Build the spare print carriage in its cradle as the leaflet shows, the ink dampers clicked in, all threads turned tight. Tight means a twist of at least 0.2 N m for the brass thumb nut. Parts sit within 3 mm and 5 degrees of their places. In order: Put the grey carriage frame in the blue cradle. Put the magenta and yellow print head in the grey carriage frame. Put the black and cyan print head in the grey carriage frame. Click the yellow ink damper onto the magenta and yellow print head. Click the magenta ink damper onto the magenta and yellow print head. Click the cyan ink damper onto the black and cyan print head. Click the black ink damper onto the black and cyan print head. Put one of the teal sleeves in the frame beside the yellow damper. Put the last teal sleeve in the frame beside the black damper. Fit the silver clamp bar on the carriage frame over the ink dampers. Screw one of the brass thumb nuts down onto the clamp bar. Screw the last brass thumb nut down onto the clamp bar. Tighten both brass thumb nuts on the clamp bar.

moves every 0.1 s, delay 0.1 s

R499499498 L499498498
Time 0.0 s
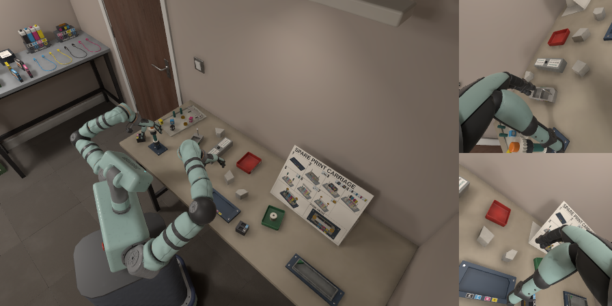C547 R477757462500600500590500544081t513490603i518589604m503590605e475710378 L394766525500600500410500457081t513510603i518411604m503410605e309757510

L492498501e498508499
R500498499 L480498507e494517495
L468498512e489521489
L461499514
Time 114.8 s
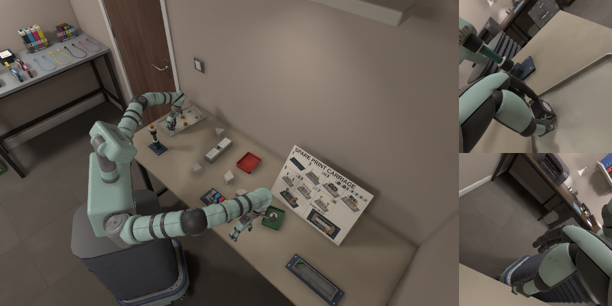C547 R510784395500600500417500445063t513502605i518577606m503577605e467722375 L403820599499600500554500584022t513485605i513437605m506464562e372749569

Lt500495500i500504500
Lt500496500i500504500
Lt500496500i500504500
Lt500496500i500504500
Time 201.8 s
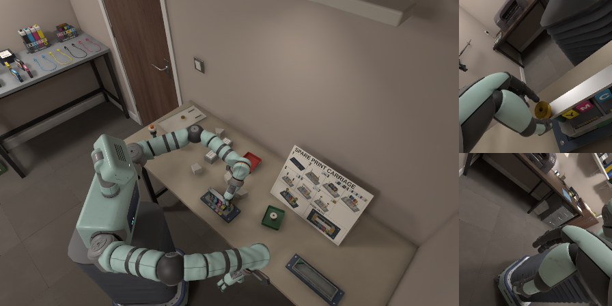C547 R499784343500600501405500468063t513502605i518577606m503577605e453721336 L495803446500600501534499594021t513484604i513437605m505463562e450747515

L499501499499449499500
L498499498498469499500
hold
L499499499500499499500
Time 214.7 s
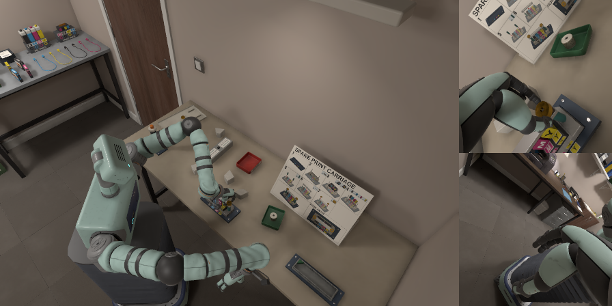C547 R499784343500600501405500468063t513502605i518577606m503577605e453722336 L495803446500600499430499429018t513482605i513440606m506463554e454724491

L499498500501444500500t500502500m500500505e510514464
L498499500501444500500m499500505
L497499500500445500500m499501504
L498499501500445500500m500501503
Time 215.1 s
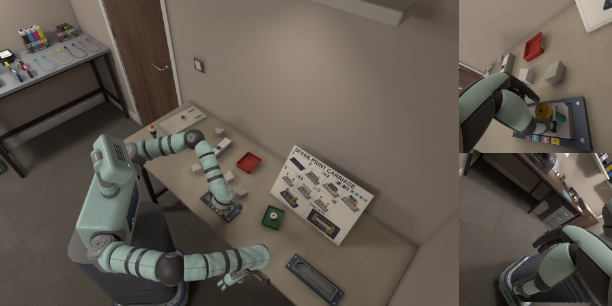C547 R499784343500600501405500468063t513502605i518577606m503577605e453721336 L495803446500600500509500400022t513484605i513437606m505463560e458730478

L499498501500446500500m500500502
L499499500500446500500
L499499500500445500500e505526499
L498499501500446500500
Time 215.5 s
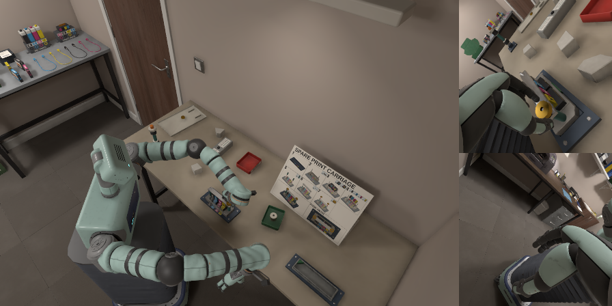C547 R500784343500600501405500468063t513502605i518577606m503577605e453721336 L495803445500600500581500441022t513484605i513437606m505463562e460739474

L498499502500446500500
L498499501500445500500
L498499501500445500500
L498499502500445500500
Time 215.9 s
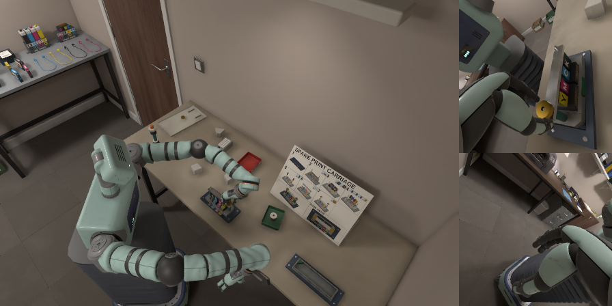C547 R500784343500600501405500468063t513502605i518577606m503577605e453721336 L495803445500600500598500521022t513484605i513437606m505463562e460750488

L499499502500445499500e488535547
L499499501500445499500
L499499501499445499500
L499499500499445499500
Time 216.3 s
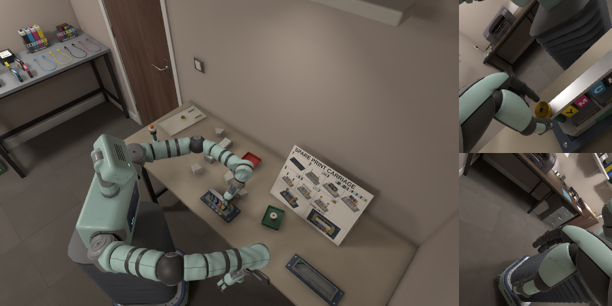C547 R499784343500600501405500468063t513502605i518577606m503577605e453721336 L495803446499600501549499587022t513484605i513437606m505463562e452764509

L500498500500444499500
L500498500500444499500
L499500499499445499500e480519521
L498501499499449499500
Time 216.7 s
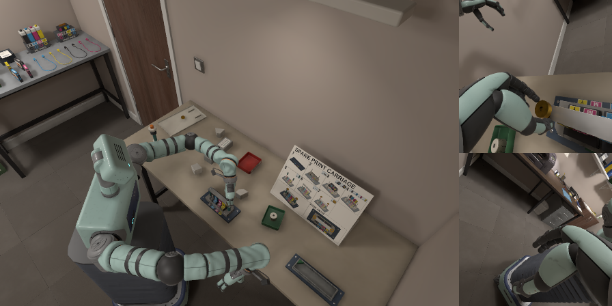C547 R499784343500600501405500468063t513502605i518577606m503577605e453721336 L496803446499600501466499594022t513484605i513437606m505463562e443773521

L499500499499469499500
L499498499499489499500
hold
hold
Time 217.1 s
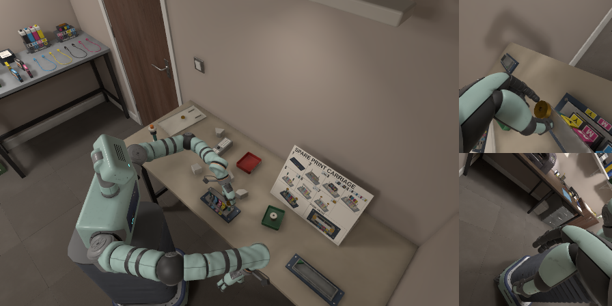C547 R500784343500600501405500468063t513502605i518577606m503577605e453722336 L496804446500600500441500581022t513484605i513437606m505463562e441775523

L499499500t500497500i500505500
Lt500494500i500507500
L498499499500501500500t499495500i499507500
Lt500495500i500507500
Lt499500500i500508500
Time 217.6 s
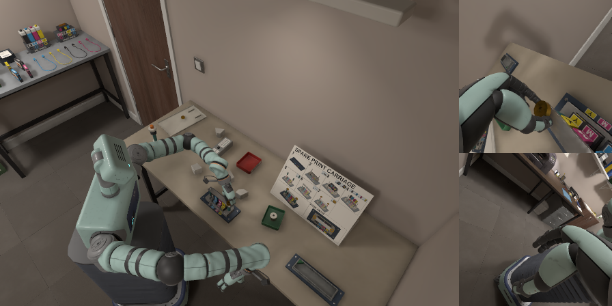C547 R499784343500600501405500468063t513502605i518577606m503577605e453722336 L496804446500600500441500581014t513480605i513443606m505463562e441775523

Lt500497499i501505498
L499499500t500492498i501509497m500500499
L499499500500502500500t501487497i502512496m500500497
L499498500500509500500t501486496i502513496
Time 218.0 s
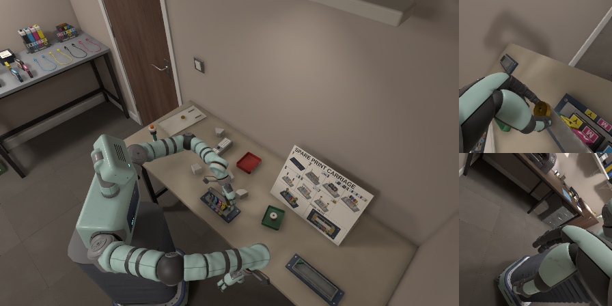C547 R500784343500600501405500468063t513502605i518577606m503577605e453722336 L496804446500600500442500581013t513479605i513445606m505463562e441775523

L499498500500518500500i502513496m500500497
L499499500500533500500m500500497
L499499500500548500500
L499499500500554500500
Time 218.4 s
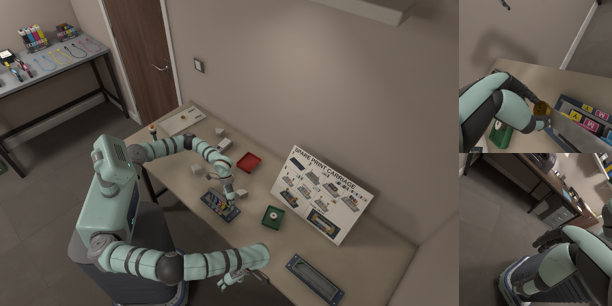C547 R499784343500600501405500468063t513502605i518577606m503577605e453722336 L496804446499600500477500597012t513478604i513445606m505463558e445772519

L498498499500555500500t500488497i502514496m500500497
L498498499500556499500
L498499500500556499500
L498499500500556500500m500500498
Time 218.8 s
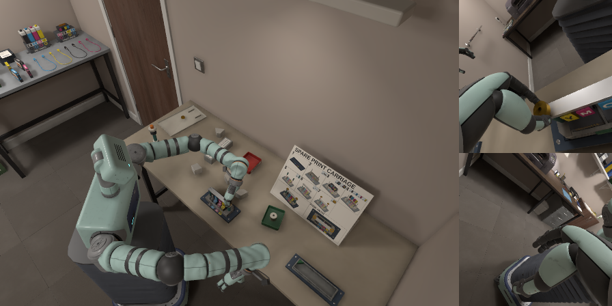C547 R500784343500600500405500468063t513502605i518577606m503577605e453721336 L495804445500600500558500581012t513478604i512445606m505463555e455761504

L498498500501556499500
L498498500501555499500
L498499500501555499500
L498498500501556499500
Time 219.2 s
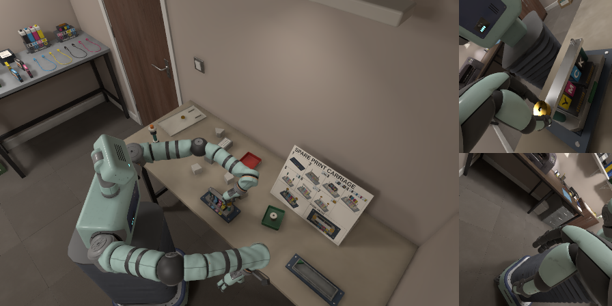C547 R500784343500600501405500468063t513502605i518577606m503577605e453721336 L495804445500600499599501511012t514478604i513446606m505463553e460748483

L498498501501556499500
L498499501501556499500
L499499501501556499500
L499498501501557499500e497482498
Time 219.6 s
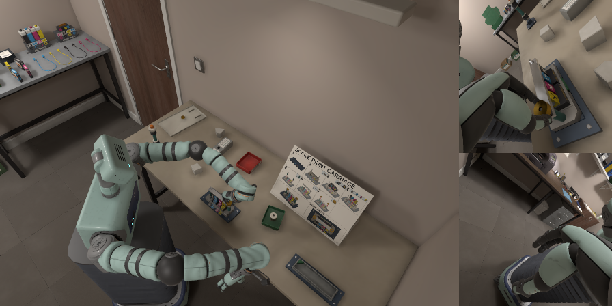C547 R499784343500600501405500468063t513502605i518577606m503577605e453721336 L495804446500600499574500433012t514478604i512445606m505463553e459737474

L499498501501557499500
L499499501500556499500
L499499501500556500500
L499498501500556500500
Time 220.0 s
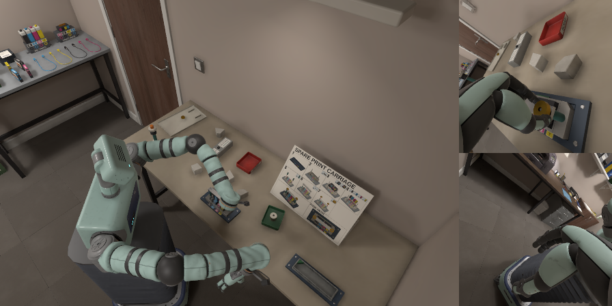C547 R499784343500600501405500468063t513502605i518577606m503577605e453721336 L495804446500600500497500400012t514478604i512445606m505463553e457729480

L499499501500555500500e493490530
L499499501499554500500
L499498500499554500500
L499498500499555500500t499488497m500499499
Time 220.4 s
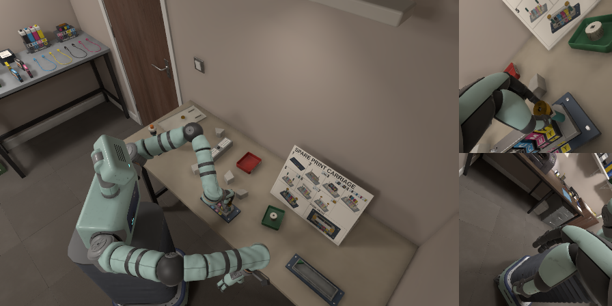C547 R499784343500600501405500468063t513502605i518577606m503577605e453722336 L496804446500600500423500436012t513478604i512445606m505463553e453724495

L499499500499551500500
L499498500499531499500
L499498501499510500500
L499499500500501500500
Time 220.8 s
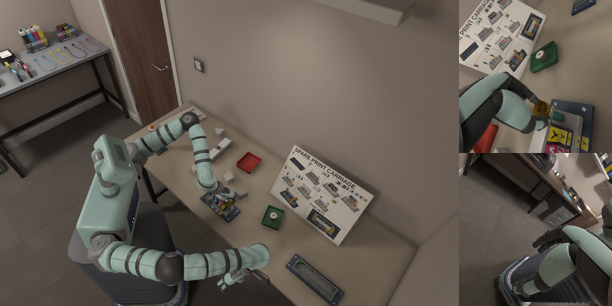C547 R499784343500600501405500468063t513502605i518577606m503577605e453722336 L496804446500600500400500491012t513478604i512445606m505462552e449725506

hold
L499498500
Lt500491498i502511497
Lt500497499i501504499
L499498500500499500500t500501500i500499500
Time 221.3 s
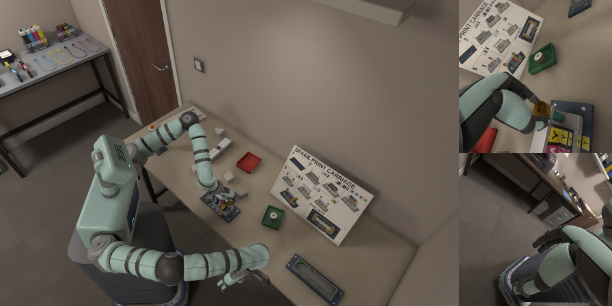C547 R499784343500600501405500468063t513502605i518577606m503577605e453722336 L496804446500600500400500491013t512478604i513445606m505462552e449725506

L499496500500493500500t500501500i500499500
L499495500500483500500t500501500i500498500
L499496500500467500500t500502500i500498500
L498498500500453500500t500506500i500493500m500500502
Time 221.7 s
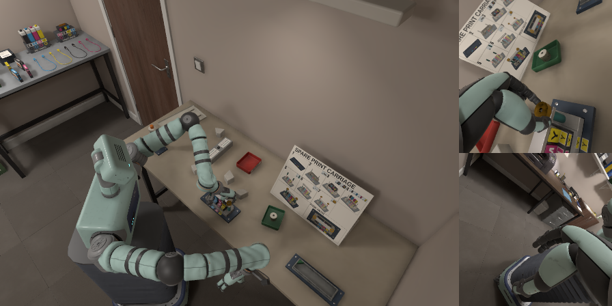C547 R499784343500600500405500468063t513502605i518577606m503577605e453722336 L496803446500600500404500472016t512480604i513443606m505462552e451724500

L498498500500446500500m500501505
L498498500500445500500t500502500i500496499
L498499500501445500500m500500505
L498499500501445500500t501499500m500500505
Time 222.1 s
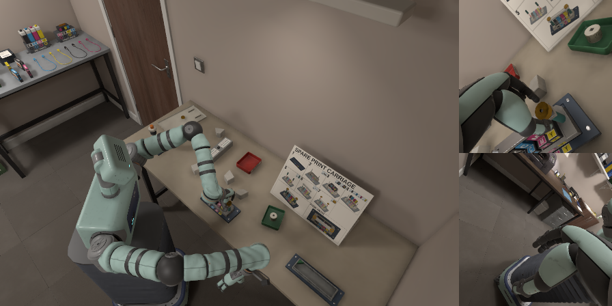C547 R500784343500600501405500468063t513502605i518577606m503577605e453722336 L496803446500600499454499411022t512485604i513437605m505463557e456726483

L498498500500446500500m500500505
L498498500500446500500e506522482
L499499501500446500500
L499499501500446500500i500501500
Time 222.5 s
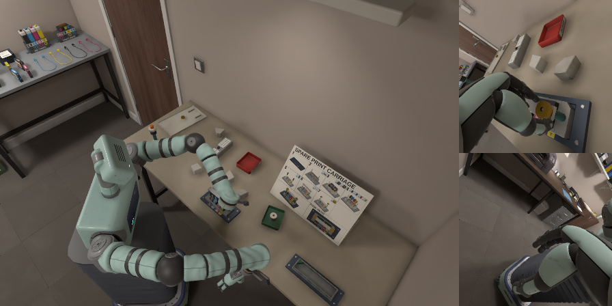C547 R499784343500600501405500468063t513502605i518577606m503577605e453722336 L495803445500600500537500407022t513484604i513437605m505463562e459734475

L499499501500446500500
L498499501500447500500
L498499501500447500500
L499500501500446500500
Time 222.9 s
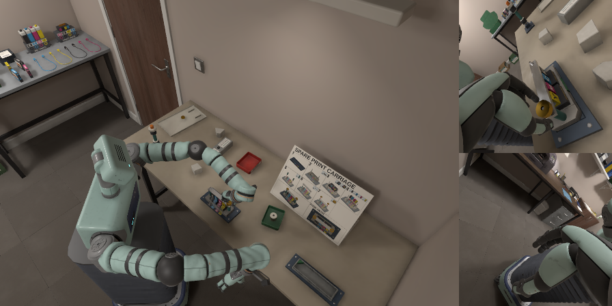C547 R500784343500600501405500468063t513502605i518577606m503577605e453721336 L495803445500600500594500465021t513484604i513438605m505463562e460743478

L499501502500446499500e499530537
L498502502500450500500
L498501502499469500500
hold
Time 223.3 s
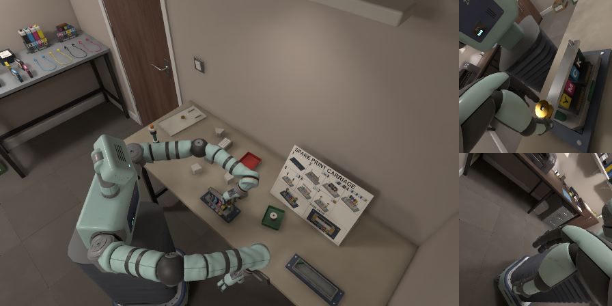C547 R500784343500600501405500468063t513502605i518577606m503577605e453721336 L495804445499600500592501539021t513484604i513438605m505463562e459754493

L499499499500499499500
hold
L498498500500500500500
Lt500497500i500502500
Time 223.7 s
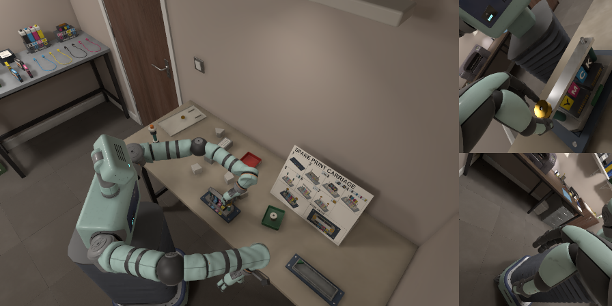C547 R499784343500600501405500468063t513502605i518577606m503577605e453721336 L496804445500600500590500543021t513484604i513438605m505463562e459754494

Lt500495500i500504500
hold
Lt500496500i500504500
L498498500500501500500t500496500i500504500
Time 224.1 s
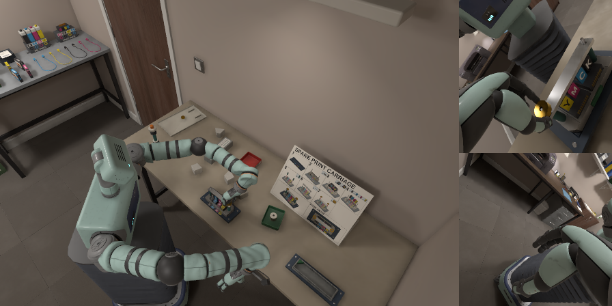C547 R499784343500600501405500468063t513502605i518577606m503577605e453721336 L495804445500600500590500543016t513480604i513441605m505463562e459754494

Lt500496500i500504500
L498499501t500501500i500504500
Lt500497499i500502499
L498499500500502499500t500492498i501507498m500500498
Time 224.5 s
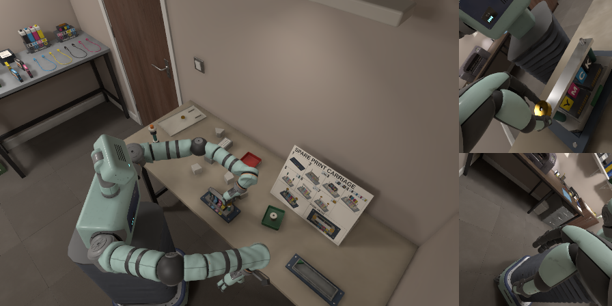C547 R499784343500600501405500468063t513502605i518577606m503577605e453721336 L495804445500600500591500542014t513479605i513444605m505463562e459754494

L498499500500509499500t501487497i502511497m500500497
L498499501500518500500
L498498501500532500500t501488497m500500497
L497498500500545500500
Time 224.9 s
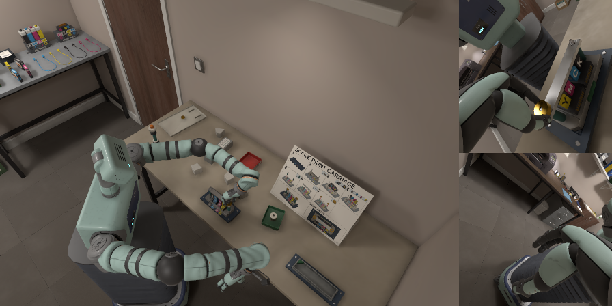C547 R500784343500600501405500468063t513502605i518577606m503577605e453721336 L495804446500600500599500514011t513477604i513444605m505463559e460750486

L497498500500551500500i501511497m500500497
L498498501500553500500t500488497
L498499501500553499500
L498499501500553499500t499489497m500500498
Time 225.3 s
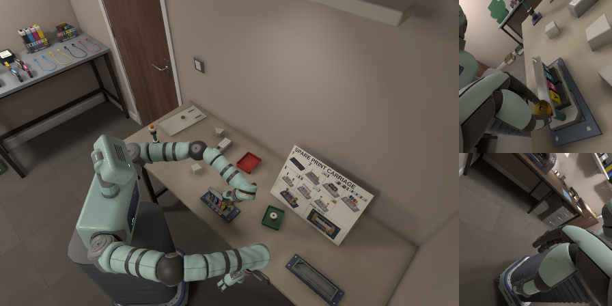C547 R499784343500600501405500468063t513502605i518577606m503577605e453721336 L495804445500600500579500439011t514477604i512444605m506463556e460740475

L498498501500553500500
L499498501500552500500
L499499501500552500500m500500498e496485513
L499499501500552500500
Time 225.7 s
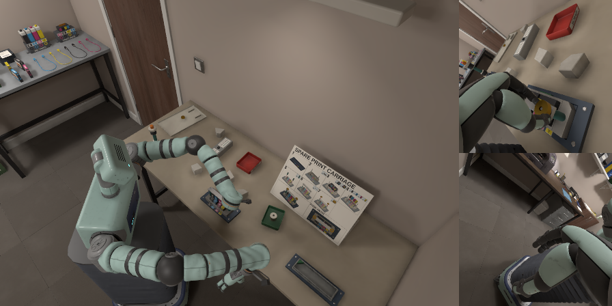C547 R499784343500600501405500468063t513502605i518577606m503577605e453722336 L495804446500600500510500400011t514477604i512444605m506463554e458731477

L499498501500551500500
L499498501500551500500
L499499501500552500500
L499499501499552500500e492498537
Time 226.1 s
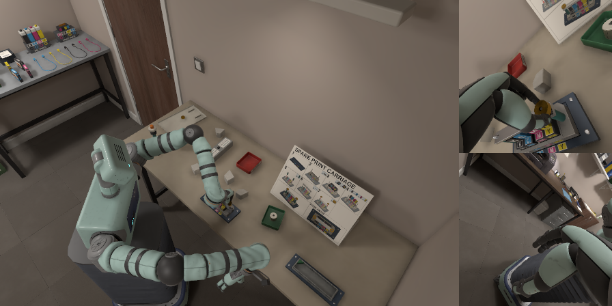C547 R499784343500600501405500468063t513502605i518577606m503577605e453722336 L495804446500600501435501424011t514477604i512444605m506463553e455724488

L500498500499552500500
L500499500499551500500
L499499500499551500500
L499498500500548500500
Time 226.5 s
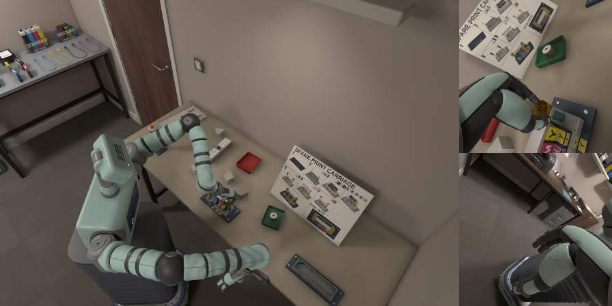C547 R499784343500600501405500468063t513502605i518577606m503577605e453722336 L495804446500600500400500494011t513477604i512444605m506463553e449725507

L499498500500530500500
hold
hold
hold
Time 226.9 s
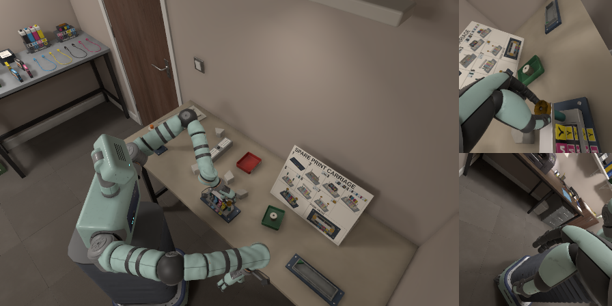C547 R500784343500600501405500468063t513502605i518577606m503577605e453721336 L495804446500600501402500520011t513477604i512444605m506463553e446726513

L499499499t499487497i502514496m500499500e501496496
Lt499487496e500482487
Lt500487496e499474480
Le498472476
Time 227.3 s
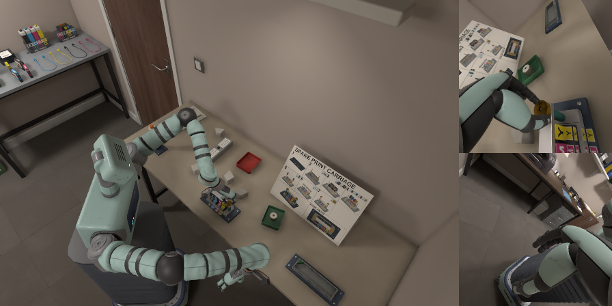C547 R499784343500600500405500468063t513502605i518577606m503577605e453721336 L496804446500600500402500520011t512477604i512444605m506462553e446719508

Le498474474
L499498500500503500500e497477475
L499498500500512500500e496485486
L499498500500524500500
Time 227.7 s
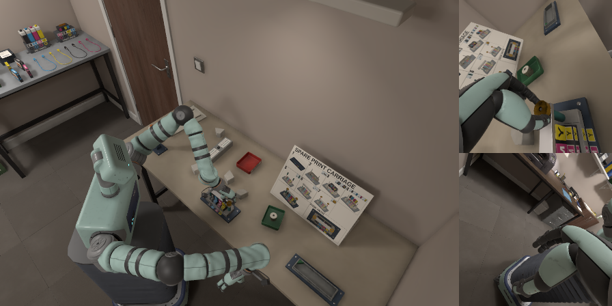C547 R499784343500600501405500468063t513502605i518577606m503577605e453722336 L496804446500600500404500528011t512477604i512444605m506462553e444709499

L499499500500537501500
L500498499500544500500
L500497498499538499500e502491477
L499498499500530500500
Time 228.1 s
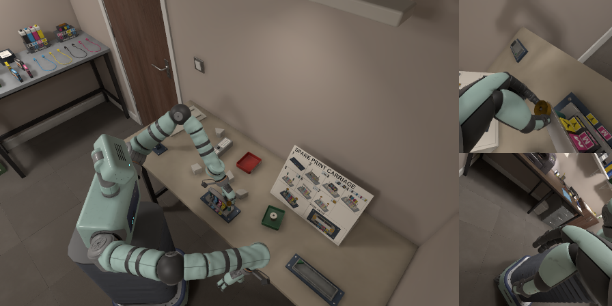C547 R499784343500600501405500468063t513502605i518577606m503577605e453722336 L496804445501600499435501576012t513478604i513445605m506462553e443706495

L497500501501528501500
L498499499500532500500
L498498499500541500500
L498499499500549500500
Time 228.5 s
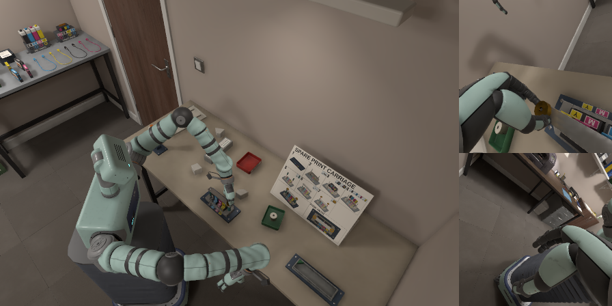C547 R499784343500600501405500468063t513502605i518577606m503577605e453722336 L496804446501600500482500598012t513478604i513445605m506462553e446710493

L498499499500551501500
L498499500500541501500
L498499500500521500500
L497498500
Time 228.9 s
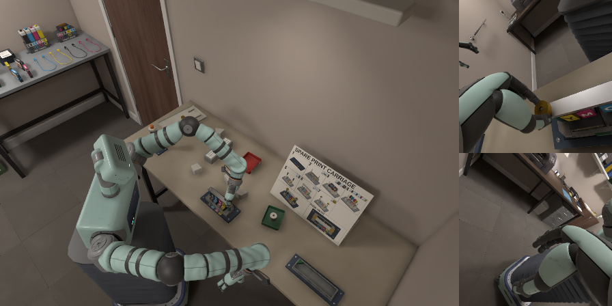C547 R500784343500600501405500468063t513502605i518577606m503577605e453721336 L496804445500600500538500593012t515478604i513445605m506462553e452718489

hold
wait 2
Lt498492498i501507498
Lt500499500i500501500
Lt500501500i500499500
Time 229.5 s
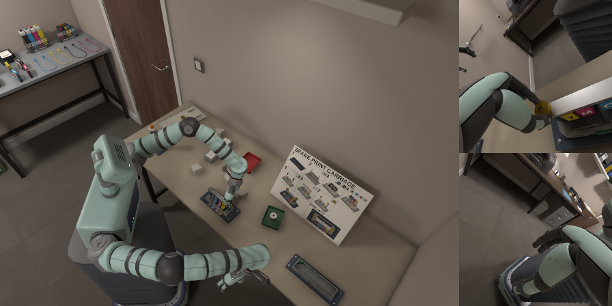C547 R499784343500600501405500468063t513502605i518577606m503577605e453721336 L496804445500600500538500593014t515479605i512444605m506462553e452718489

Lt500501500i500498500
Lt500502500i500498500
Lt500502500i500497500
Lt499504500i500495500m500501503
Lm500501506
Li500497500m500501506
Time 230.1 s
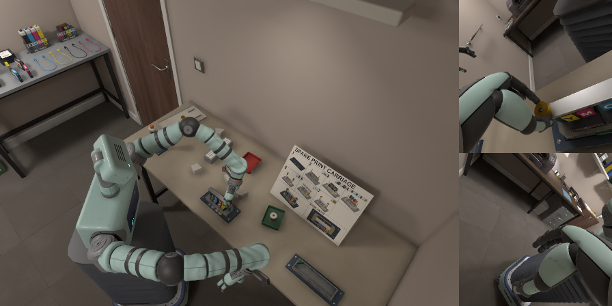C547 R499784343500600501405500468063t513502605i518577606m503577605e453721336 L496804445500600500538500592019t514482605i512440605m506463555e452718489

Lt499501500m500500505
L499498501m500500504
L499497501
L499493500
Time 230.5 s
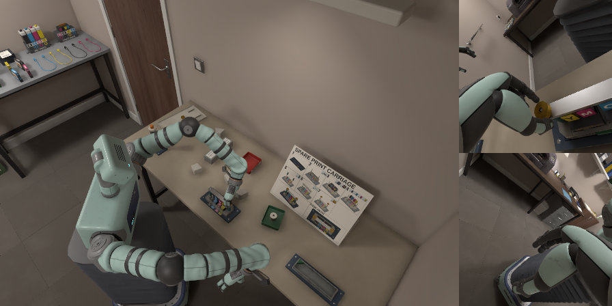C547 R499784343500600501405500468063t513502605i518577606m503577605e453721336 L496804445500600500538500592021t513484605i512438605m506463561e452718489

L498485500
L498478500
L498475500
L498480500
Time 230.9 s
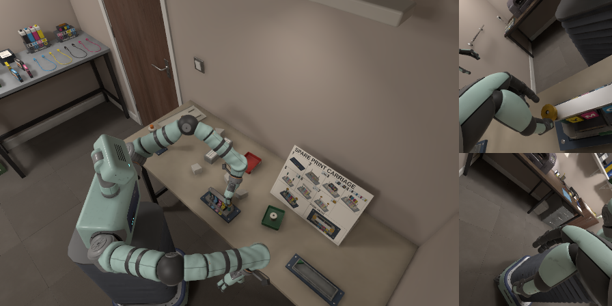C547 R499784343500600501405500468063t513502605i518577606m503577605e453721336 L496797445500600500538500593021t513484605i512438605m506463562e449714490

L499490500
hold
L499499501
hold
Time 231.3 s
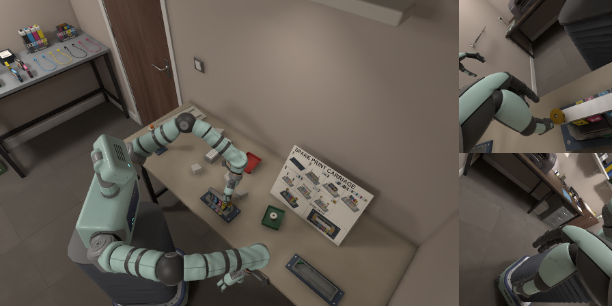C547 R499784343500600501405500468063t513502605i518577606m503577605e453722336 L496793445500600500538500592021t513484605i512438605m506463562e449713490

hold
hold
B500503509
B499510525
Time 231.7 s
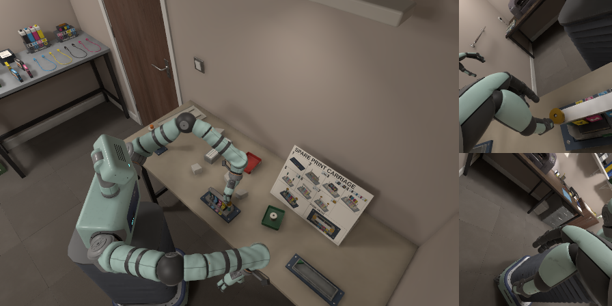C547 R500784344500600501406500467063t513502605i518577606m503577605e454721337 L495793447500600500537500593021t513484605i512438605m506463562e448713491

B497516542
B496521554
B496523559
B496522556
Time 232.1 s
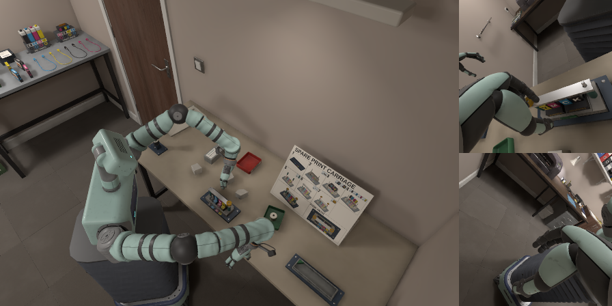C547 R508784375500600500412500453063t513502605i518577606m503577605e463721360 L487794476500600500522500597021t513484605i512438605m506463562e434712511

B497518547
B498512532
B499505514
hold
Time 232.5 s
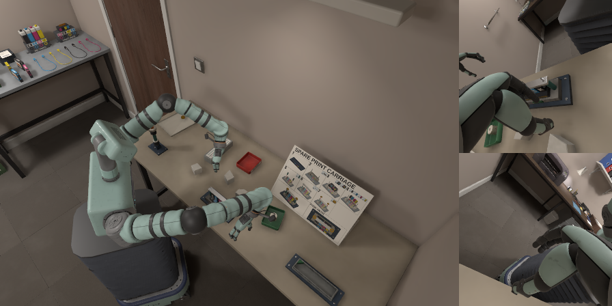C547 R510783396500600500417500444063t513502605i518577606m503577605e467722375 L479793493500600500512500599021t513484605i512438605m506463562e423712523

hold
hold
hold
hold
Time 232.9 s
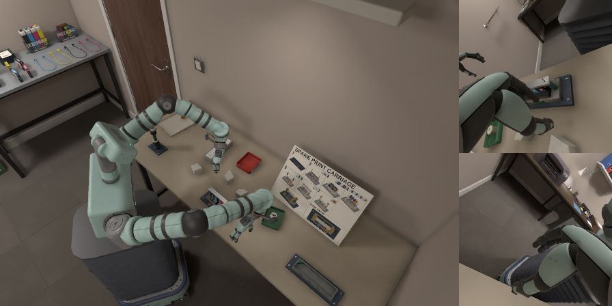C547 R510784394500600501417500445063t513502605i518577606m503577605e467721375 L480793492500600500513500599021t513484605i512438605m506463562e423713523

L498498501
hold
hold
hold
